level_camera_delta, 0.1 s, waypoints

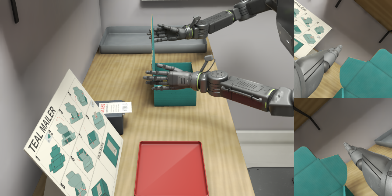R 59 546 1600, -51 14 -85, -86 -10 50, 25, tips 47 88 62, 22 121 81, 3 129 86, -14 121 83, -33 102 73. L 50 545 1240, -45 15 88, 89 11 44, 25, tips 46 -87 62, 23 -121 81, 4 -128 86, -15 -119 85, -34 -103 72. Camera 719, -1 46 89, 100 3 0

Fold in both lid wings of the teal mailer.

R500500462500499500501t500500500i500499501m500500500r500501499l500501498 L502500544500501500499t501500501i500500500m500500500r500497496l500500500
